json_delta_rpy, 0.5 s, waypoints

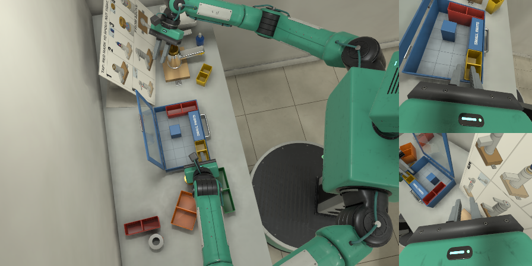R 734 -266 150, 22 67 -71, 95 -32 0, 21. L 540 51 44, 23 -69 -69, -93 -36 4, 21. Base. Camera 483 397 1296, 5 -33 -94, -99 -15 0

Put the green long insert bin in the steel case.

{"right": {"position": {"x": -0.2, "y": 0.1, "z": 0.4}}, "left": {"position": {"x": -7.6, "y": 9.2, "z": 31.8}, "rotation": {"roll": 0.0, "pitch": -0.1, "yaw": 0.0}}}
